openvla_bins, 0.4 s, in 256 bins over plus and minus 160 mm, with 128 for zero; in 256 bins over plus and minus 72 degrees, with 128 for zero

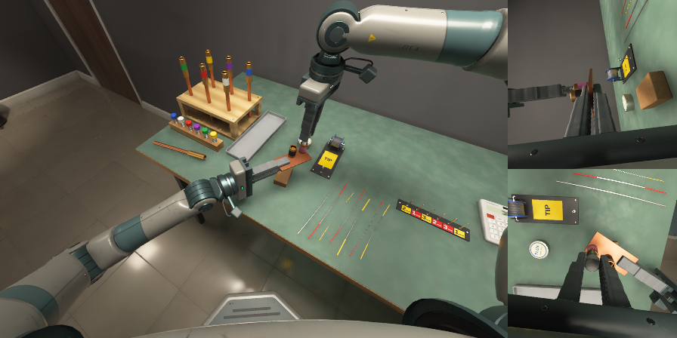R 152 -101 579, -2 63 78, -62 60 -50, 23. L 92 -18 610, 89 -34 29, -1 63 77, 6. Camera 579, 0 -62 -78

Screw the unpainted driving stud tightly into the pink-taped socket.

127 128 128 127 181 194 0 128 128 128 128 128 128 0
